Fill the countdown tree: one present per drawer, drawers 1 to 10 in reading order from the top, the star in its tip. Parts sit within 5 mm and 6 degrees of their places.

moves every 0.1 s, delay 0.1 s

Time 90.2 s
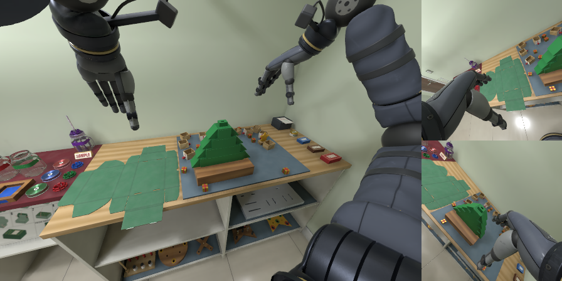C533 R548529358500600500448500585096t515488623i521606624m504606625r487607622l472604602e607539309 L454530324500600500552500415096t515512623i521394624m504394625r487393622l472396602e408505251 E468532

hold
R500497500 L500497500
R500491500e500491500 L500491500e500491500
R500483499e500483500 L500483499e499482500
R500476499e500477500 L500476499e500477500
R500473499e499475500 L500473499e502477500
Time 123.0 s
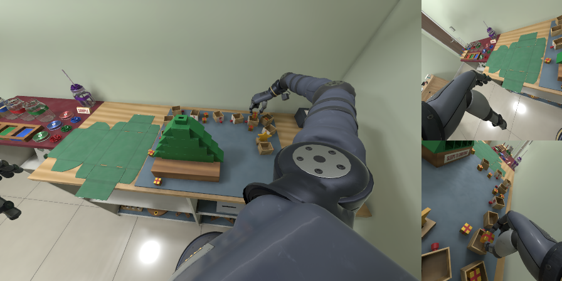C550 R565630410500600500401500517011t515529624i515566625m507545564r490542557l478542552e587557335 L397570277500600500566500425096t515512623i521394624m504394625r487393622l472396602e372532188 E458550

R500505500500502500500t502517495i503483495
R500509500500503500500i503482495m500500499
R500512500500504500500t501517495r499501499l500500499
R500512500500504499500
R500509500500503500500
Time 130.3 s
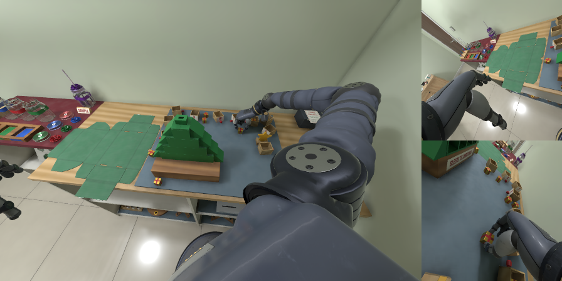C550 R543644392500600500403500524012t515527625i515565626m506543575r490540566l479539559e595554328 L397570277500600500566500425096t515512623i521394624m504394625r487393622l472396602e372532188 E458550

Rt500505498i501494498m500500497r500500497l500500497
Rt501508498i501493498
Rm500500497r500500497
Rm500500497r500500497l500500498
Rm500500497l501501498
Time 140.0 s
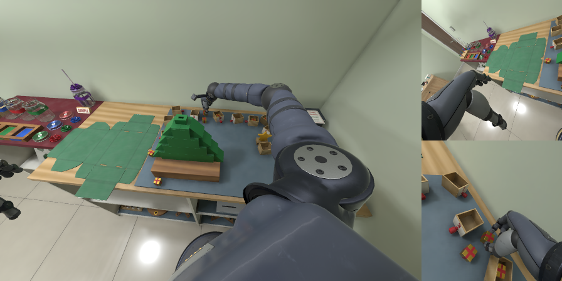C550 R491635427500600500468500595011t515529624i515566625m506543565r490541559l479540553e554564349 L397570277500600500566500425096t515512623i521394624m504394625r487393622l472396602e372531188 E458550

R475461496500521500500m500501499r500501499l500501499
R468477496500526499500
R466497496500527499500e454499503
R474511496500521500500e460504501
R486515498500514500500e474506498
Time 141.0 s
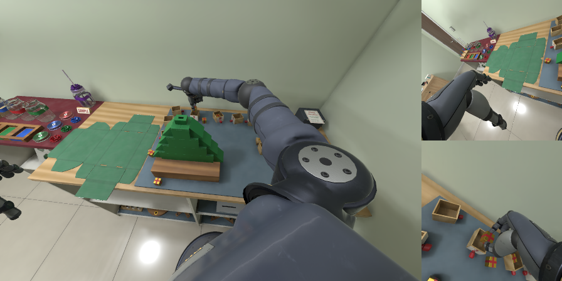C550 R475630426500600500515500599011t515529624i515566625m506544564r490542558l478541552e534564351 L397570277500600500566500425096t515512623i521394624m504394625r487393622l472396602e372532188 E458550

hold
R500500500
hold
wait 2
R500502500500501500500t501511497i502488497r499501500
R500505501500502500500t501517494i503482494r499501499
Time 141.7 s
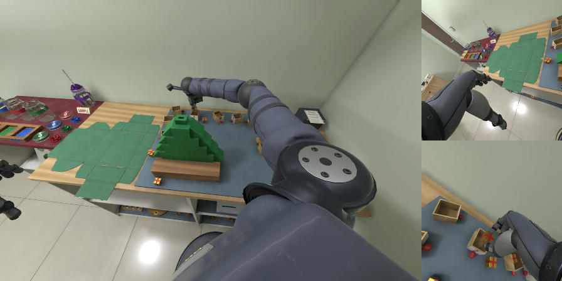C550 R475630426500600500515500599011t515529624i515566625m506544564r490542558l478541552e533564351 L397570277500600500566500425096t515512623i521394624m504394625r487393622l472396602e372532188 E458550

R500509501500503500500t501518494i503482494m500500499
R500512501500504500500t502519494i503481494r500501498l500501499
R501512502500503500500m500501499
R500510502500502500500
R500506501
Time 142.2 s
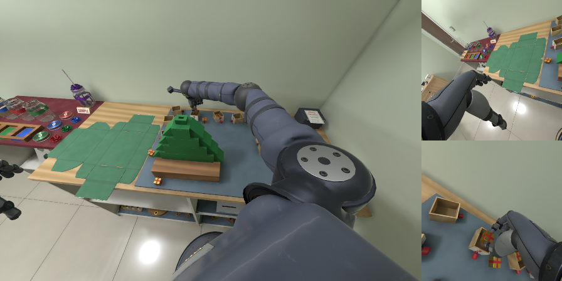C550 R476635426500600500521500598010t515530624i516565625m506545563r490543556l478542551e530567351 L397570277500600500566500425096t515512623i521394624m504394625r487393622l472396602e372532188 E458550

hold
hold
hold
Rt498488500i499504500
Rt497485500
Rt498484500
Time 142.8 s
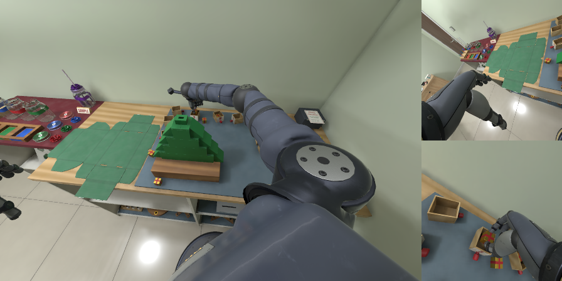C550 R475636427500600500521500598012t515529624i516565625m506545563r490543556l478542551e529567350 L397570277500600500566500425096t515512623i521394624m504394625r487393622l472396602e372532188 E458550

Rt497484500i500504500
Rt499494500i502505500
Rt499500500i502505500
Rt500504500i502505500
Ri503506500
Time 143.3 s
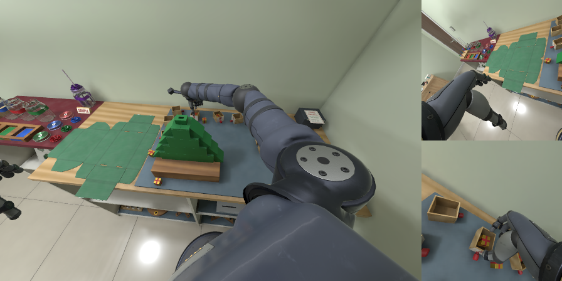C550 R475636427500600500521500598033t511511624i517573625m506545563r490543556l478542551e529567351 L397570277500600500566500425096t515512623i521394624m504394625r487393622l472396602e372532188 E458550

Ri503506500
Ri503505500
hold
Ri501501500
Rt504505500i495497500m500498511r500497510l501497508
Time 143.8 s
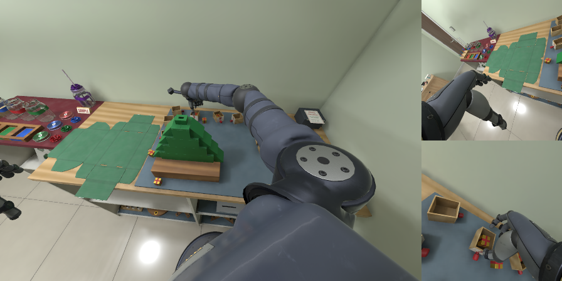C550 R475636427500600500521500598034t511513624i521580625m506545563r490543556l478542551e529567351 L397570277500600500566500425096t515512623i521394624m504394625r487393622l472396602e372532188 E458550

R500500499500499500500t503513500i494490500
R501501499500497500500t503512500i495489500
R501501500500495500500t501511500i498489500
R501500500500494500500t501500500i500497500l500500501
R501500499500494500500t501504499i501494499m500500499r500500499l500500499
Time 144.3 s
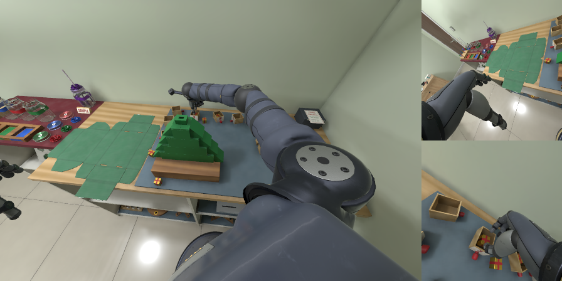C550 R476637426500600500515500599014t515527624i515568625m506543574r490540566l479539559e532567351 L397570277500600500566500425096t515512623i521394624m504394625r487393622l472396602e372532188 E458550

R501500499500494500500t500501500i500496500m500500501r500501500l500500501
R502500500500494500500t500503500i500496500r500501500
R501500499500494500500t499502501i499497501r500500501l500500501
R501500499500494500500t499500500i500499500
R501501500501494501500t500508498i501491498m500501498r500500499l500500498
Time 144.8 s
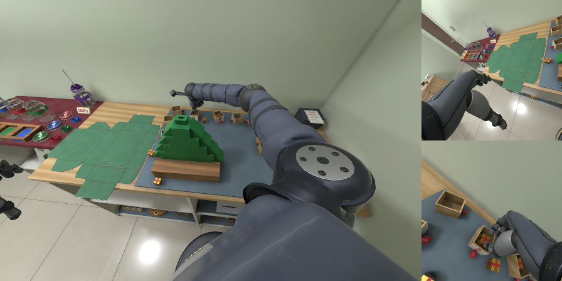C550 R476637426501600500503500600009t515529624i515564626m506543575r490540566l478539560e535567351 L397570277500600500566500425096t515512623i521394624m504394625r487393622l472396602e372532188 E458550

R501504500500495500500t500502500i500499500m500501500r500500499l501500500
R500506500500497500500t501505499i501494499m500500499l501500499
R500507500t501508498i501492497m500500497r500500497l501501498
R500507499t500499500i500502500m500500501r500500501l500500501
R500506499r500500501l500500501
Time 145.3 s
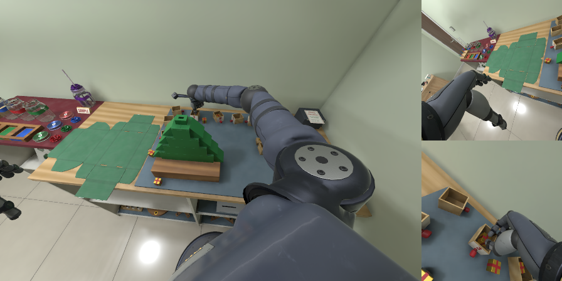C550 R477640426500600500499500600000t516537623i517555623m506544572r490540564l479539558e536568351 L397570277500600500566500425096t515512623i521394624m504394625r487393622l472396602e372532188 E458550

R500504500t499494502m500500502
Ri499504501
Ri499503501
Ri499503501
hold
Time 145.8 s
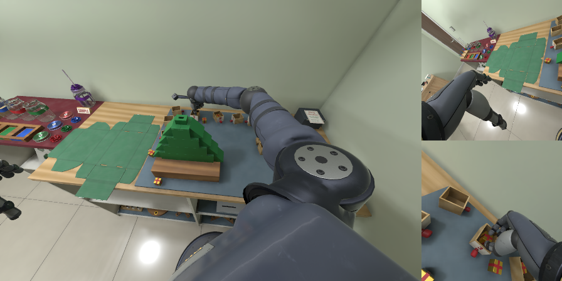C550 R476640426500600501499499600007t515531624i515561625m506544574r490540566l479539559e536569351 L397570277500600500566500425096t515512623i521394624m504394625r487393622l472396602e372532188 E458550

Ri499503501
Rt500506500i500496501
hold
Rt500506500i501493500
Rt500501500i501492499
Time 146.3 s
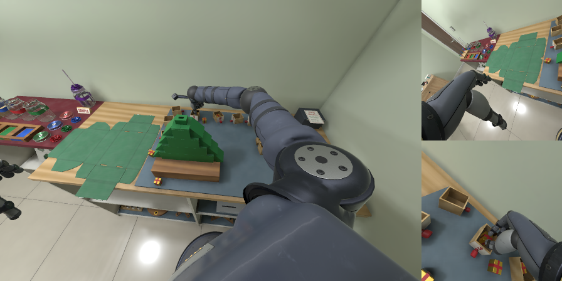C550 R476640426500600501499499600001t515535625i516558626m506544574r490540566l479539559e536569351 L397570277500600500566500425096t515512623i521394624m504394625r487393622l472396602e372532188 E458550

Rt501503499i501495499
Rt501507498i502492497m500500498r500500498l500500499
R500503499499501500500t501511497i502490496m500500497r500500497l500500497
R500503500499504500500t501509498i501494498m500500497l501500497
R500503501500507499500t500506498i500496499m500500497r500500497
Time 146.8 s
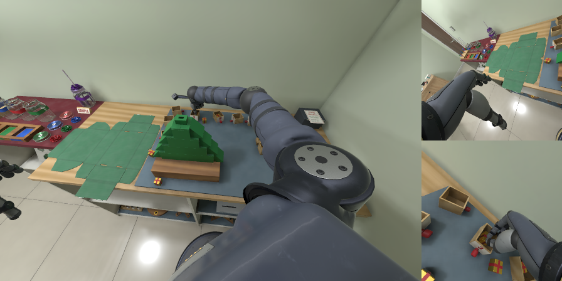C550 R476640426500600500501500600000t515540624i517550624m506544571r490540563l479539557e535569351 L397570277500600500566500425096t515512623i521394624m504394625r487393622l472396602e372532188 E458550

R499503501500510499500t501506498m500500497r500500497l501501498
R498503500499511499500i500496498m500500497l500500498
R499504500499510500500t501507498i501495498m500500497r500501498l500500498e488499499
R499504500499507500500t501508498i501494498m500500497r500501498l500501498
Rt501510497i501493498m500500497r500501498l500501498
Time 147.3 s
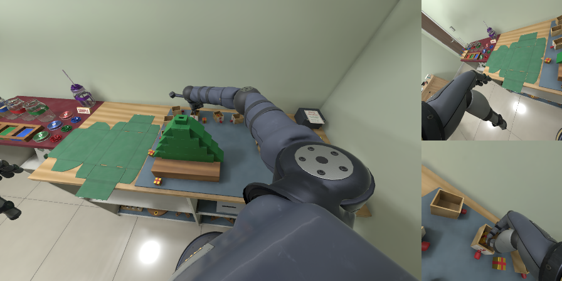C550 R476640426500600500518500598000t515539624i517550624m506544567r490541560l479540554e530569351 L397570277500600500566500425096t515512623i521394624m504394625r487393622l472396602e372532188 E458550

Rm500500497r500501497l500501498
Ri501492497m500501498l500501498
Rm500501498
R500501501500500500500t502510497r499501498l500501499
hold
hold
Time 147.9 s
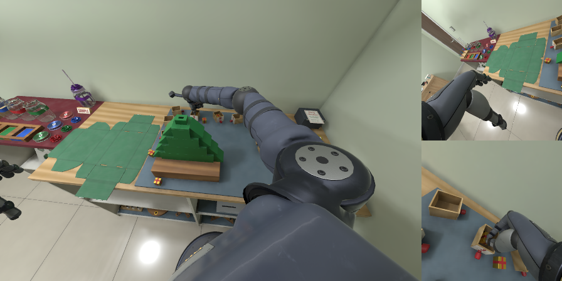C550 R476640426500600500518500598000t514539624i517549625m506545563r490542556l478542551e529569350 L397570277500600500566500425096t515512623i521394624m504394625r487393622l472396602e372532188 E458550

hold
Ri501493497r500501500
R500500500t501509496
hold
Ri502494497
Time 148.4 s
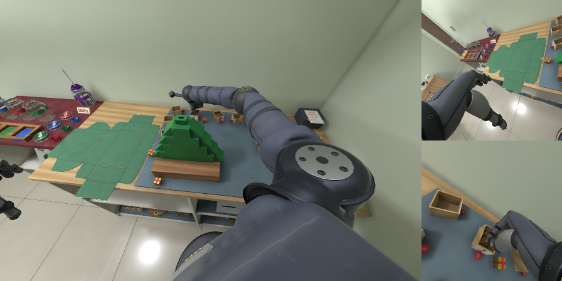C550 R475640426500600499518501598000t514540624i517550625m506545563r490543556l478542551e529569350 L397570277500600500566500425096t515512623i521394624m504394625r487393622l472396602e372532188 E458550

Rt501505498i501497499
Rt501504498i501498499m500500501r500500501
Rt501499499i500503500m500499504r500498503l501498502
Rt500492500i499511501m500498508r500498507l501498506
Rt500490501i498514501m500500507r500498507l501498507
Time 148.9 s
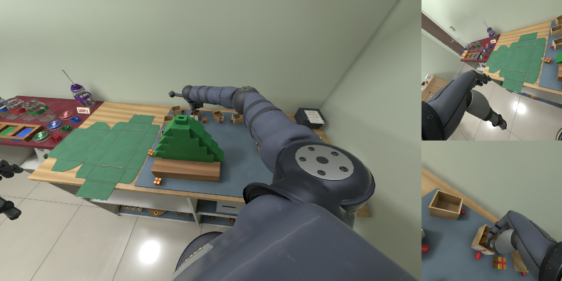C550 R476640426500600499518501598000t515539623i518552625m506544566r490542558l478541552e529569350 L397570277500600500566500425096t515512623i521394624m504394625r487393622l472396602e372532188 E458550

Rm500500506r500499505
Rt500496501i498510501m500500502r500499503l500499503
R501500500i498506500m500500502r500500502
R501497500m500500502l500500501
R500493501500500499500t500502500i499501500
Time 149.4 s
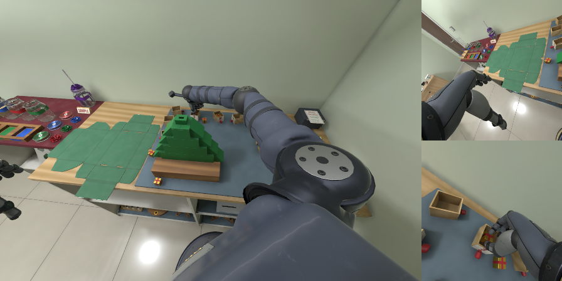C550 R476640426500600499518500598008t515531624i515564625m507544573r490540565l479539559e530569350 L397570277500600500566500425096t515512623i521394624m504394625r487393622l472396602e372532188 E458550

R499489500t501506499i501494499m500500499r500500499l500501499
R499489499t501510497i502489497m500500497r500500497l501500497
R500494500m500500497l501500497
Rt499496501i499505501m500500502r500500502l500500501
R500500500t500497501i499504502m500500502r500500502l500500502
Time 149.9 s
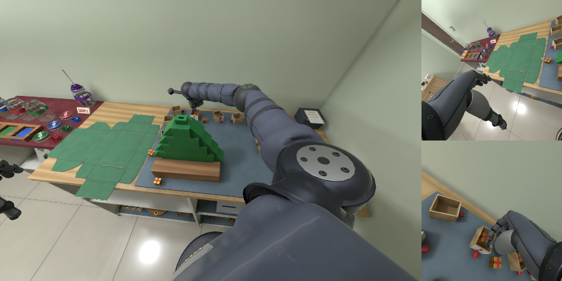C550 R475636426501600500518500598000t516539622i517557623m507544572r490540563l479539557e530567351 L397570277500600500566500425096t515512623i521394624m504394625r487393622l472396602e372532188 E458550

Rt500502500i500499500m500500499r500500499l500501499
Rt501506498i501493498m500500497
Rt500495501i500502501m499500501r500500501l500500501
Ri499505502r500500502
Rm500500502
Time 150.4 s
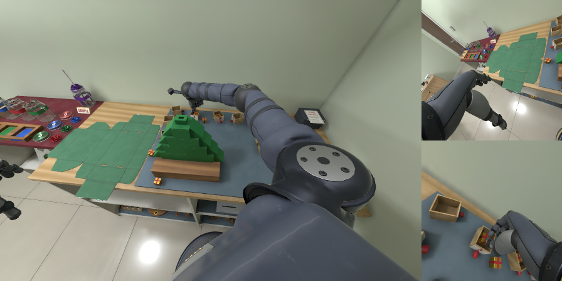C550 R475636426501600499518500598000t516536623i516559624m506544572r490540564l479540558e530567351 L397570277500600500566500425096t515512623i521394624m504394625r487393622l472396602e372532188 E458550

Rm500500501r500500501
hold
R500500500500499500500
R501501501501494500500
R502504502501491500500
R503507502500491500500
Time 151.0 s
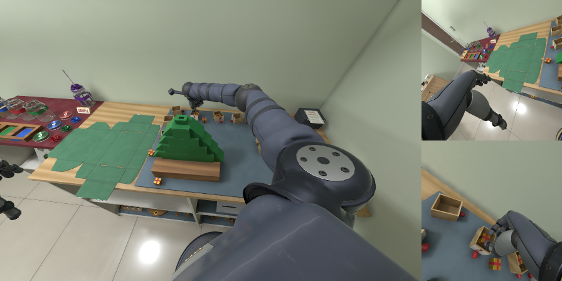C550 R476637427501600500511499599006t515531624i516562625m506544574r490540566l478539559e532567351 L397570277500600500566500425096t515512623i521394624m504394625r487393622l472396602e372532188 E458550

R502508501500492500500
R501508501
R500508500
R499506500
hold
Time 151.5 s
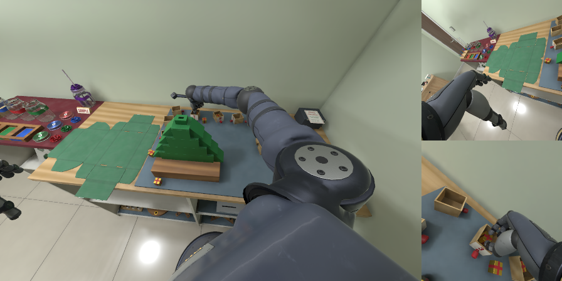C550 R476640427501600501504499600006t515531624i516561625m506544574r490540566l478539559e533569351 L397570277500600500566500425096t515512623i521394624m504394625r487393622l472396602e372532188 E458550

hold
R500503500i500502500
hold
hold
Ri499503501
Rt500504501i500498501
